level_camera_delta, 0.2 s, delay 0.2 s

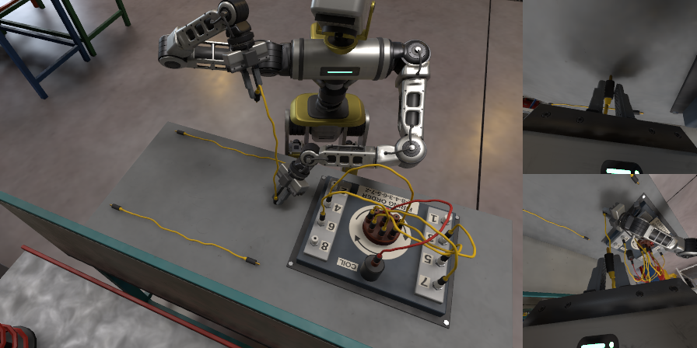R -48 610 730, 21 88 -41, 89 0 45, 15. L 4 997 626, -51 82 -25, 53 7 -85, 18. Base. Camera 1033, -4 80 59, 100 5 0

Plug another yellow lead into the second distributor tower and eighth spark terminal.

R498502501501499501485 L500498500500500500482 B500500500
